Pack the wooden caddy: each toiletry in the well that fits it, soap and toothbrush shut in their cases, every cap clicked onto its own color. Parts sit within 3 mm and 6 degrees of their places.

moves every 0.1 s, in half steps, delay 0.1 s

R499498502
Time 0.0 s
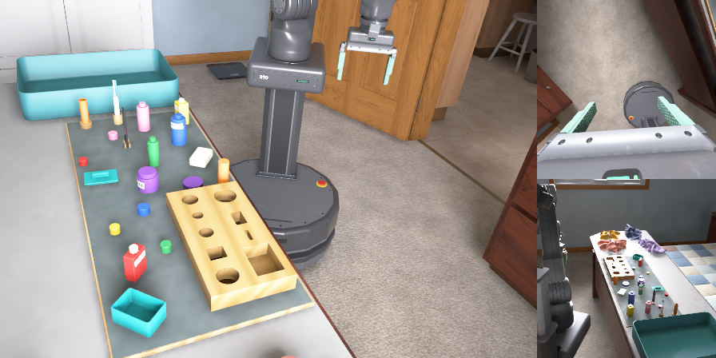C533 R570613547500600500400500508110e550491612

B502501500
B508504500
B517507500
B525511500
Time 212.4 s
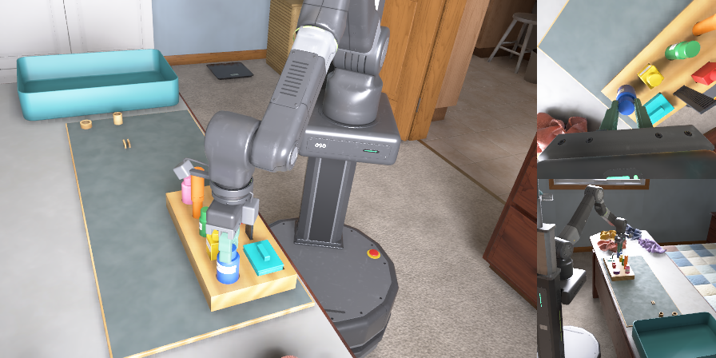C533 R493646410500600500525500597027e532522463

R502524501
hold
R500512503
R500502503
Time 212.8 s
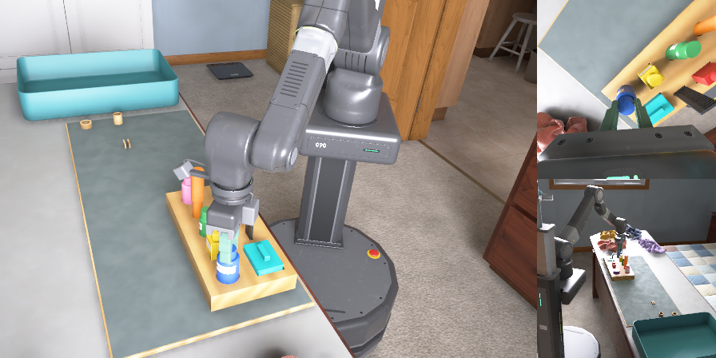C533 R493646410500600500525500597027e532523463

R502500501
hold
hold
R500500503499500502513
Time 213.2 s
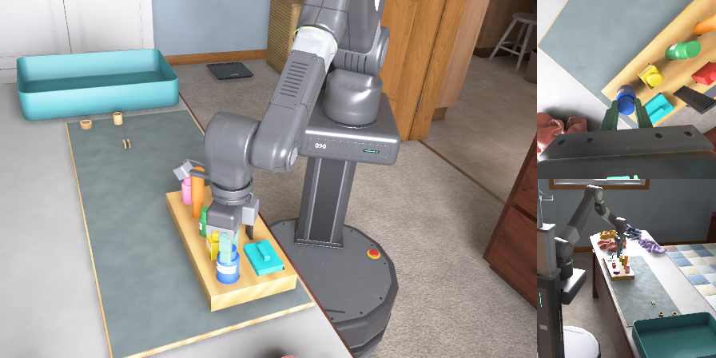C533 R493646410500600501525499597027e532522463

hold
hold
hold
R502496501
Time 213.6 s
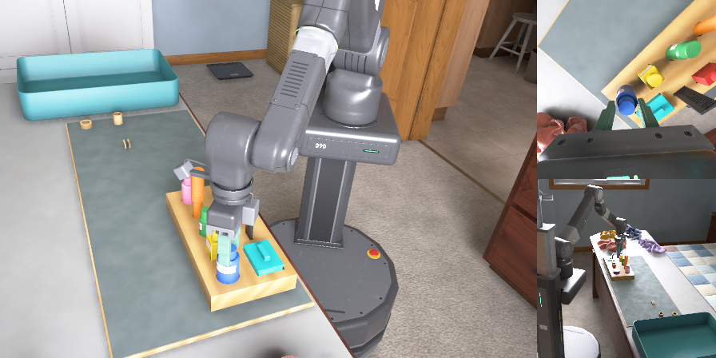C533 R493646410500600500525500597040e532522463

R503480502
R505460506
R517442524
R530432544500500500512
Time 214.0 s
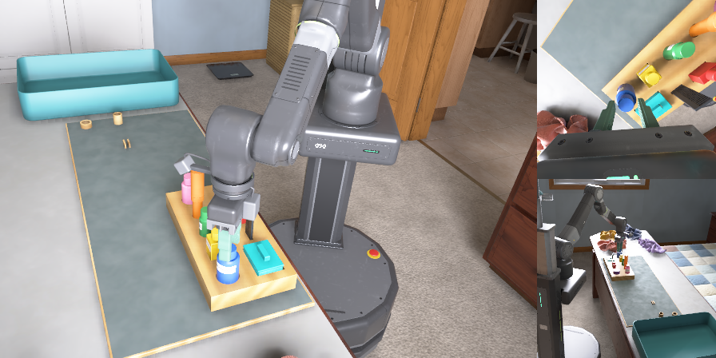C533 R494640411500600500525500597040e535517467

R542434559
R550442568500500500526
R552448571
R551450573501500498504
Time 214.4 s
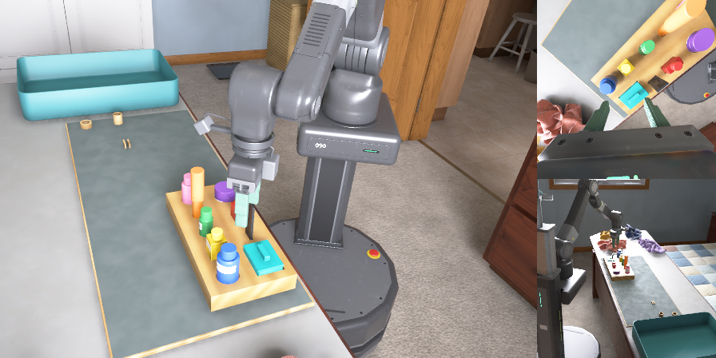C533 R503627424499600500525501597066e542502481

R551450573
R553450574
R553452574500500500500
R551456573
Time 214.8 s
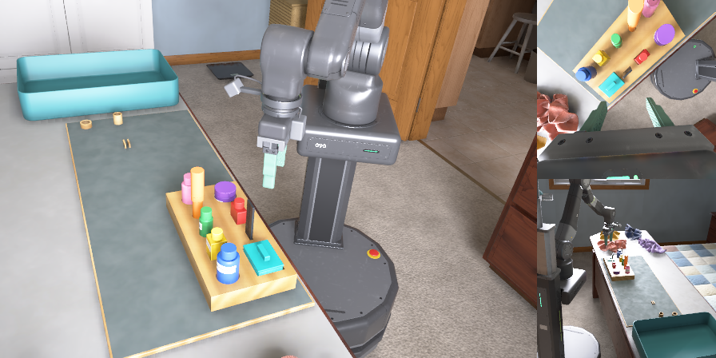C533 R514616440500600500525500597070e550491498

R545470564
R536484550
R519494528
hold
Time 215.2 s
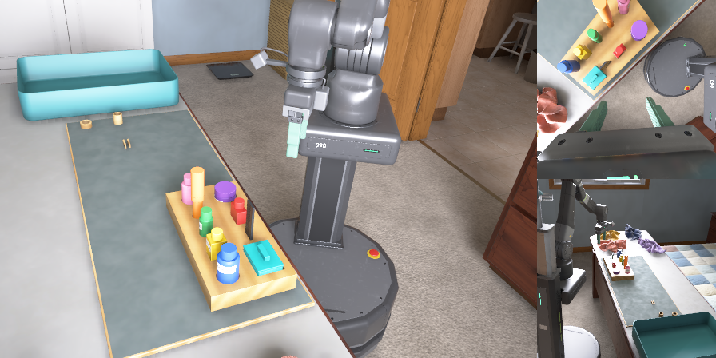C533 R523611452500600499525501597070e555486509

hold
hold
hold
hold
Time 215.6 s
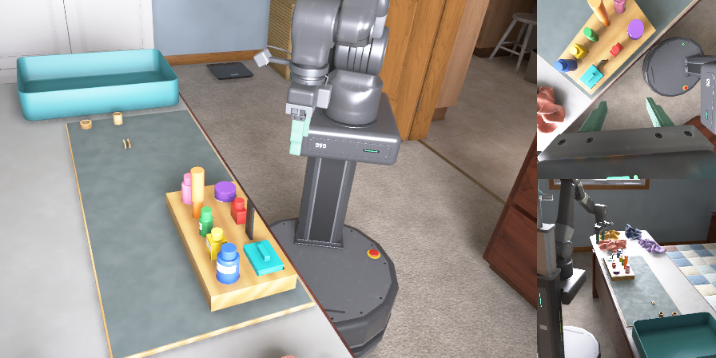C533 R523611452500600500525500597070e555486509

hold
hold
hold
hold
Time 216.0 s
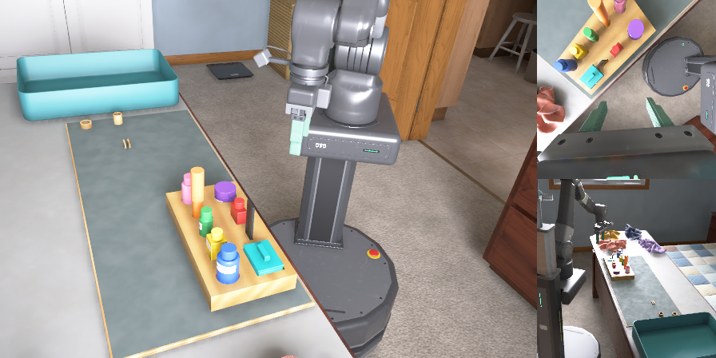C533 R523611452500600500525500597070e555486509

hold
hold
